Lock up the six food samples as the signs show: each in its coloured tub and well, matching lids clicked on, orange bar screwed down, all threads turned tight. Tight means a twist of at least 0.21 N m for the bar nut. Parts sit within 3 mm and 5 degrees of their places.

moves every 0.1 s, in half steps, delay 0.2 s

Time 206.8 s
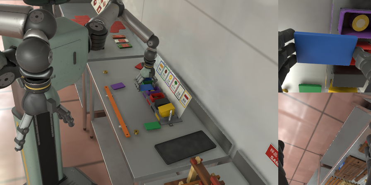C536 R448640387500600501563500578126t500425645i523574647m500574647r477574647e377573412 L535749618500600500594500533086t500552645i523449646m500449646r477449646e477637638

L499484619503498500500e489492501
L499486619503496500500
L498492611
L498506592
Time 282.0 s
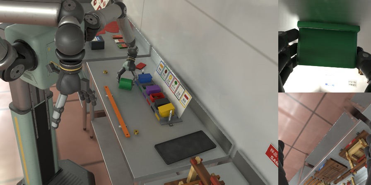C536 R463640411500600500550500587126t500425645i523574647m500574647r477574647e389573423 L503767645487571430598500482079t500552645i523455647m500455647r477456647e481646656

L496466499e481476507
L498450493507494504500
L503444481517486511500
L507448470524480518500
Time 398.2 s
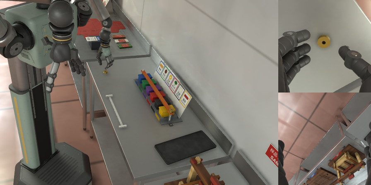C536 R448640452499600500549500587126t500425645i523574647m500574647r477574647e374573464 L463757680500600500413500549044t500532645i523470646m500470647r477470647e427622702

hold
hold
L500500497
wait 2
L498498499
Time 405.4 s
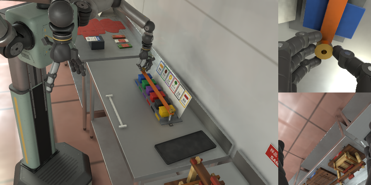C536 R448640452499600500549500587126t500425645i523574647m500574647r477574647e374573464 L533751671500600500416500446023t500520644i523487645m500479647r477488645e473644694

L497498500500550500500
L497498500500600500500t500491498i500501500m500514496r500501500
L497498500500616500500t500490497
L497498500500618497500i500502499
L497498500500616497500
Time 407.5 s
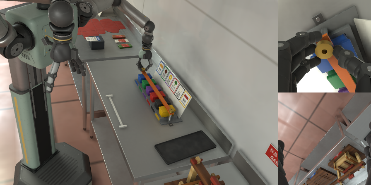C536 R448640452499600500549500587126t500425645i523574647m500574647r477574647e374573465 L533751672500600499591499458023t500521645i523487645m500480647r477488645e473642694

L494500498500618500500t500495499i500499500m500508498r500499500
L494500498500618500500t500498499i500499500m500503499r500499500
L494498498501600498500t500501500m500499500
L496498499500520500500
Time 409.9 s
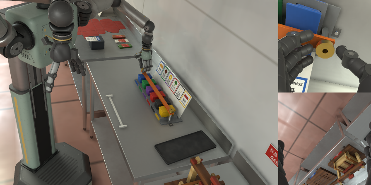C536 R448640452500600500549500587126t500425645i523574647m500574647r477574647e374572464 L533751671500600500421500562035t500527645i523475646m500474647r477475646e473643694

L497498500500386500500t500498500i500501500m500502500r500501500
L497498500500388500500t500495500i500504500m500505500r500504500
L498498499500394500500t500495500m500505500
L497498500500432500500t500495500i500504500m500505500r500504500
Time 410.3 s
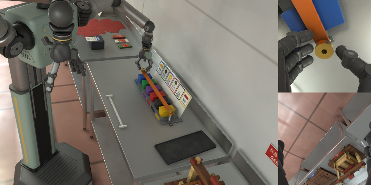C536 R448640452499600500549500587126t500425645i523574647m500574647r477574647e374572464 L533751671501600500402500482030t500525645i523476646m500477647r477477646e473643694

Lt500495500i500504500m500505500r500504500
L497496500500496500500t500499500i500504500m500501500r500504500
Li500501500m500502499r500501500
L498498499500508500500t500495498m500504498r500501499
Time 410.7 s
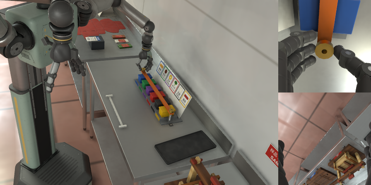C536 R448640452499600500549500587126t500425645i523574647m500574647r477574647e373572464 L533751671500600500407500463025t500522645i523480646m500479647r477481646e473643694

L498498499500550500500t500489496i500502499m500507498r500502499
L497498500500594500500t500486495i500505499m500508498r500504499
L497498500500614497500m500508498r500504499
L498496499500620497500m500509497e500504500
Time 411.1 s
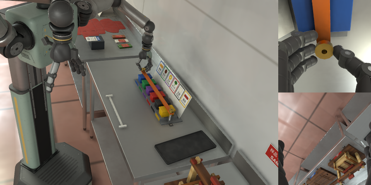C536 R448640452500600500549500587126t500425645i523574647m500574647r477574647e373572464 L533752671500600500400500497023t500520644i523482646m500479647r477483645e473643694

L501496498501618498500i500502499m500511497r500503499
L501498498501616498500
L500498497500616500500
L500496497500618500500
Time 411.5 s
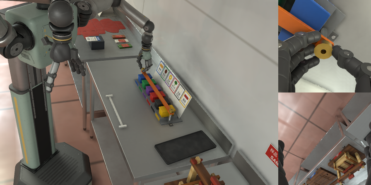C536 R448640453500600500549500587126t500425645i523574647m500574647r477574647e374573465 L533752672501600500435501576023t500519644i523486645m500479647r477486645e473643694

L498498496501618498500
L498498496501620498500
L498498496500618500500
L497498495500616500500
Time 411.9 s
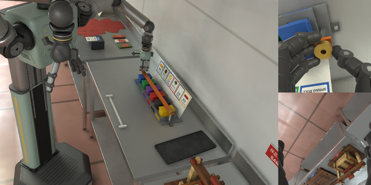C536 R448640452499600500549500587126t500425645i523574647m500574647r477574647e374573465 L533752672501600500519500598023t500519644i523486644m500479647r477487644e473642694

Re503498500 L497498495500618500500e500506500
L497498495500618500500
L495498496501618498500
L494498495501620498500
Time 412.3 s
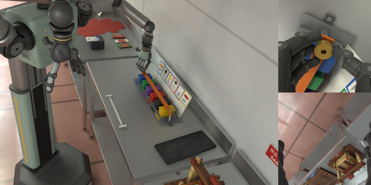C536 R448640452499600500549500587126t500425645i523574647m500574647r477574647e374573464 L533752672500600500592500538023t500519644i523486644m500479647r477487644e473643694

L494498495500620500500
L494498498500620500500
L494498498500618500500
L494498498500618500500
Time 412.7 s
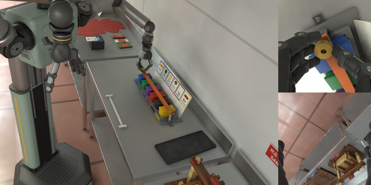C536 R448640452499600500549500587126t500425645i523574647m500574647r477574647e373573464 L533752671500600500592500461023t500519644i523486644m500479647r477487644e474642694

L493498499501616498500
L493498499500618497500t500491497m500509498
L494498500500620500500t500497499m500503499
L494498500500600500500t500501500m500499500e503506500
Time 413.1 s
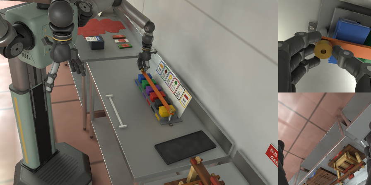C536 R448640452499600500549500587126t500425645i523574647m500574647r477574647e373573464 L533752671501600500528500404023t500519644i523486644m500479647r477487644e474641694

L494498500500520500500i500499500r500499500
L497498500500432500500t500501500i500498500m500499500r500498500
L497498500500392500500t500501500m500499500
L497498500500384500500t500503500i500496500m500497500r500496500
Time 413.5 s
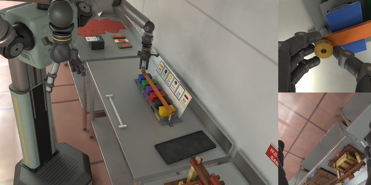C536 R448640452500600500549500587126t500425645i523574647m500574647r477574647e374573465 L533752671500600500523500403027t500522645i523485644m500477647r477486644e474642694

L497498500500382500500t500505500i500493501m500495500r500492501
L497498500499382502500t500506500i500492502m500497500r500492502
L498498499499382502500t500504500i500493502m500500499r500493502
L498498499500382500500t500501500
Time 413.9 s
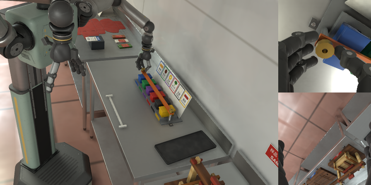C536 R448640452499600500549500587126t500425645i523574647m500574647r477574647e374573465 L533752671500600500584500446035t500526645i523480645m500473647r477480645e474642694

L498498499500384500500r500497501e496508502
L497496500500382500500i500498500r500498500
L498496499500382500500
L496498499500384500500
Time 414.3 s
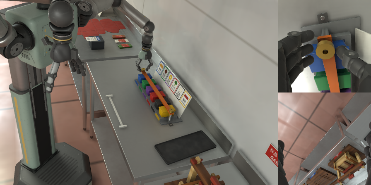C536 R448640452499600500549500587126t500425645i523574647m500574647r477574647e374573465 L533752671500600499595500532035t500527645i523476647m500475646r477475647e473643694

L498498499500384500500
L498498499499382502500
L498498499499382502500
L497498500500382500500
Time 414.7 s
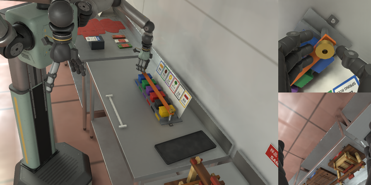C536 R448640452500600500549500587126t500425645i523574647m500574647r477574647e374573465 L533752671500600499534500594035t500527645i523474646m500475646r477475646e473643694

L497498500500380500500
L497496500500384500500
L497496500500382500500
L496498499500382500500
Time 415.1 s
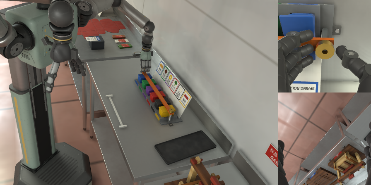C536 R448640452499600500549500587126t500425645i523574647m500574647r477574647e374573465 L533752671500600500440500580035t500527645i523474646m500475646r477475646e473643694

Re503498500 L497498497499380502500e500508500
L498498499499380502500t500498500i500502500m500501500r500501500
L500496500500384500500t500495500i500505500m500504500r500505500
L496498502500392500500t500495500
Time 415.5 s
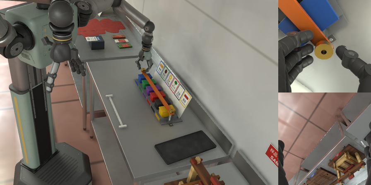C536 R448640452499600500549500587126t500425645i523574647m500574647r477574647e374572465 L533752671500600499400500503034t500526645i523475646m500475646r477475646e473643694

L496498499500432500500t500495500i500505500m500504500r500505500
L497498497500476500500t500499500i500505500m500504500r500505500
Lt500498499i500501500m500501500r500501500
Lt500494498i500502499m500503499r500502499
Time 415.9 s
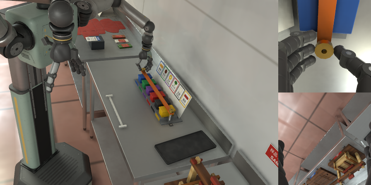C536 R448640452499600500549500587126t500425645i523574647m500574647r477574647e374572465 L533752671500600500407500462028t500523645i523480646m500478647r477480646e473643694

L497498500500508500500t500489496i500503498m500506498r500503498
L497498500501550498500t500487496i500504499m500507498r500504499
L499496502501594498500i500504499m500508498r500504499
L499496502500614500500
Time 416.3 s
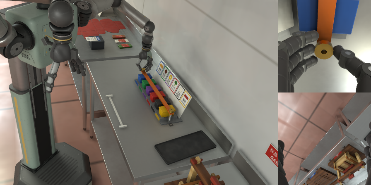C536 R448640452500600500549500587126t500425645i523574647m500574647r477574647e374572465 L533752671500600500403500477025t500521644i523483645m500478646r477483645e473643694

L500498500500620500500i500502500m500510498r500502500
L500498500500618497500i500502500
L500496500500620497500t500489496m500511497r500501500
Re503498500 L501496498500620500500r500501500e501506498
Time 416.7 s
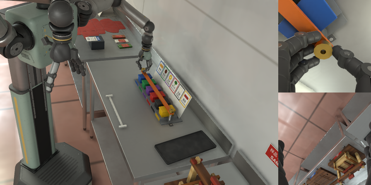C536 R448640452499600500549500587126t500425645i523574647m500574647r477574647e374572465 L532752672500600500419500559025t500520644i523486645m500477647r477486645e473642694

L500498497500620500500r500501500
L500498497501618498500
L498498496501618498500
L498496496501618498500
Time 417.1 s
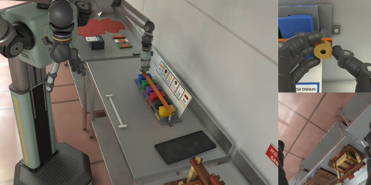C536 R448640453499600500549500587126t500425645i523574647m500574647r477574647e374572465 L533752672500600500507500600025t500520644i523487645m500477647r477487645e473643694

L498498496500620500500
L495498496500618500500
L495498496501618498500
L495498496501616498500
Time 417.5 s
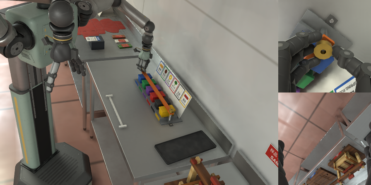C536 R448640452499600500549500587126t500425645i523574647m500574647r477574647e373572465 L533752672500600500576500565025t500520644i523487645m500477647r477487645e473642694

L494496498500618500500
Re506500500 L494498498500620500500e500506500
L494498498501618498500
L493498499501618498500
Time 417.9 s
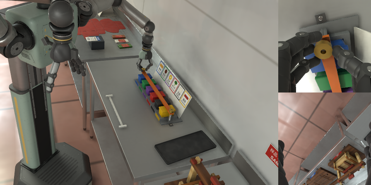C536 R448640452499600500549500587126t500425645i523574647m500574647r477574647e373572464 L533752672500600499598500483025t500520644i523487645m500477647r477487645e474642694

L492498501500616500500
L493498499500618500500
L493498502501616498500t500491498m500509498
L493498502501620498500t500497499m500503499
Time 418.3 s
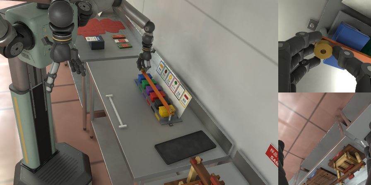C536 R448640452499600500549500587126t500425645i523574647m500574647r477574647e373572464 L533752671500600499549499413025t500520644i523487645m500477647r477487645e474642694

L495498503500602500500t500501500m500499500
L496498502500518500500i500499500r500499500
L496498502500430500500t500500499i500498500m500499500r500498500
L496498502500390500500t500500499m500499500
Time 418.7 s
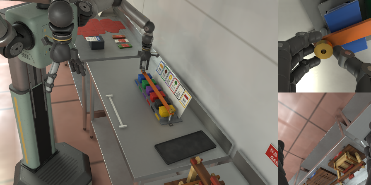C536 R448640452500600500549500587126t500425645i523574647m500574647r477574647e373572464 L533752671500600499493500400028t500522645i523487645m500476647r477487645e474642693

L497498500500384500500t500503500i500496500m500497500r500496500
L497496500499382502500t500505500i500492501m500496500r500492501e500508500
L497496500499382502500t500505500i500491501m500497500r500491501
L497498500500382500500t500504500i500492501m500499500r500492501
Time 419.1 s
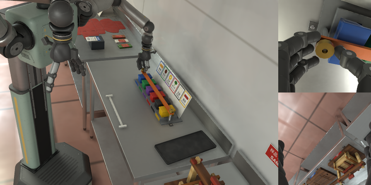C536 R448640452500600500549500587126t500425645i523574647m500574647r477574647e374573465 L533752672500600499571499429033t500525645i523483645m500474647r477483645e473642694

L498498499500382500500t500501500i500495501m500501500r500495501
L497498497499382502500m500502500
L497498497499382502500
L498498499500382500500
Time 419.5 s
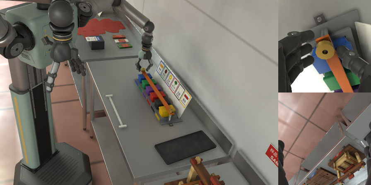C536 R448640452500600500549500587126t500425645i523574647m500574647r477574647e374573465 L533752672500600499598500521036t500528645i523475646m500474647r477475646e473642694

L498498499500380500500i500499500r500499500
L497498500500382500500
L497496500499384502500
Re503498500 L497496500499384502500e500510500
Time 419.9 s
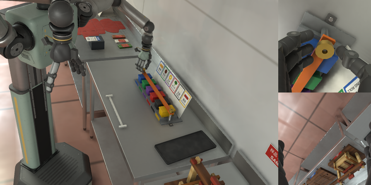C536 R448640452499600500549500587126t500425645i523574647m500574647r477574647e374573465 L533752672501600500554500584035t500527645i523475646m500475647r477475646e473642694

L498498499500382500500
L500498497500382500500
L494498500499382502500
L497496500500380500500
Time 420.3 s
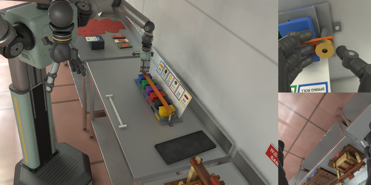C536 R448640452499600500549500587126t500425645i523574647m500574647r477574647e374573465 L533752671500600500459501591035t500527645i523474646m500475647r477474646e473643694

L497498500500382500500
L498498499500384500500
L498498499499384502500t500499500i500501500m500502500r500501500
L498498499499382502500t500495500i500505500m500506500r500505500
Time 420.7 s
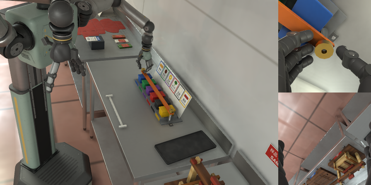C536 R448640452500600500549500587126t500425645i523574647m500574647r477574647e374573465 L533752672500600500403500525035t500527645i523474646m500475647r477474646e473643694

L497496500500390500500
L497496500500434500500i500505500m500506500r500505500
L497498500500476500500t500496500i500505500m500505500r500505500
Lt500495500i500504500m500501499r500504500
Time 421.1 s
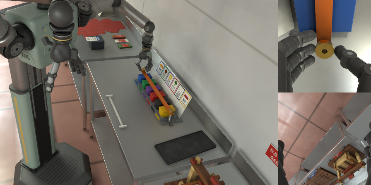C536 R448640452499600500549500587126t500425645i523574647m500574647r477574647e374573465 L533752672500600499407500463026t500523645i523479646m500479647r477479646e473643694

Lt500496499i500501500m500503499r500501500
Lt500492497i500502499m500506498r500502499
Lt500489495i500504498m500509497r500504498
R496500499 L497498500501528498500t500489496
L497498500501574498500t500489496i500504499m500511497r500504499
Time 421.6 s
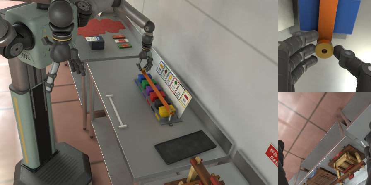C536 R448640452500600500549500587126t500425645i523574647m500574647r477574647e374573465 L533752672500600500407500463024t500521644i523483646m500479647r477483646e473643694

L499498502500606500500
L500498500500618500500
R497500500 L498498499498616499500m500512497
L498496499500620497500
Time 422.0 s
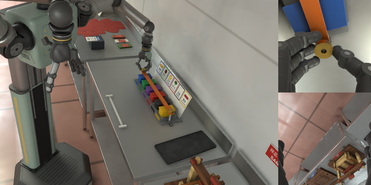C536 R448640452500600500549500587126t500425645i523574647m500574647r477574647e373573465 L533752672500600500402500520023t500520644i523487645m500479647r477487645e473643694

L498498499501620498500
L498498499501618498500
L498498499500618500500
L497498497500618500500
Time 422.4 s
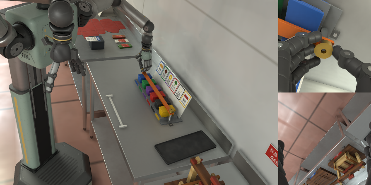C536 R448640453499600500549500587126t500425645i523574647m500574647r477574647e373573465 L533752672501600500454501589023t500520644i523487645m500479647r477487645e473642694

L497498497501620498500
L497498497501618498500
L497498497501618498500e503506500
L496498499501618498500
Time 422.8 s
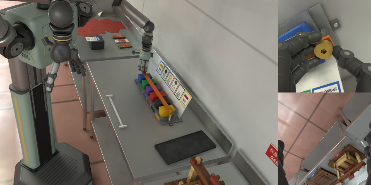C536 R448640452499600500549500587126t500425645i523574647m500574647r477574647e373573465 L533752672501600499550500587023t500520644i523487645m500479647r477487645e474641694

L496498499501618498500
L496498499503618500500
L496498499503620500500
L494498500501618498500
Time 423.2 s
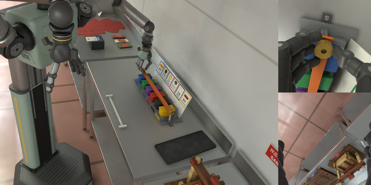C536 R448640452499600500549500587126t500425645i523574647m500574647r477574647e373573465 L533752672501600499596500527023t500520644i523487645m500479647r477487645e474641693

L494498500500620500500
L494498500500620500500
L494498500501620498500
L496498502500618497500e499504502
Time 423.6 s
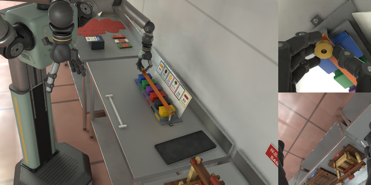C536 R448640452499600500549500587126t500425645i523574647m500574647r477574647e373573465 L533752671500600500574500433023t500520644i523487645m500479647r477487645e474641693

L496498502501616498500t500495498m500506498
L496498502501616498500t500501500m500501500
L496498502500566500500i500499500m500499500r500499500
L497498500500472500500
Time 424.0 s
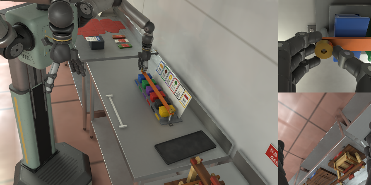C536 R448640452500600500549500587126t500425645i523574647m500574647r477574647e373573465 L533752671500600500507500400024t500521644i523487645m500479647r477487645e474641693

L497498500500406500500t500500499i500498500m500498500r500498500
L497498500498384499500t500501500i500498500r500498500
L500498500500382500500t500504500i500494501m500495500r500494501
L499498502500380500500t500505500i500491501m500496499r500491501
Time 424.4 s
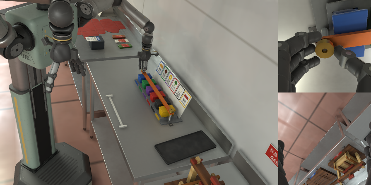C536 R448640452500600500549500587126t500425645i523574647m500574647r477574647e374573465 L533752671500600500532500405028t500523644i523486645m500477647r477486645e474641693

L498498499500384500500t500505500i500491501m500498499r500491501
L496498499499384502500t500502500i500494501
L497498497499382502500i500496501r500496501
L498498499500382500500
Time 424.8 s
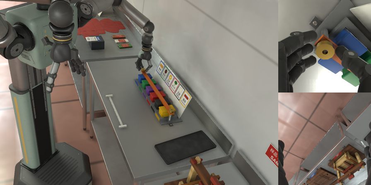C536 R448640452499600500549500587126t500425645i523574647m500574647r477574647e374573465 L533752672500600500594500466036t500528644i523477646m500474647r477477646e474641693

Re503498500 L498498499500380500500e499510502
L497498500500384500500
L498496499500384500500
L494498500499384502500
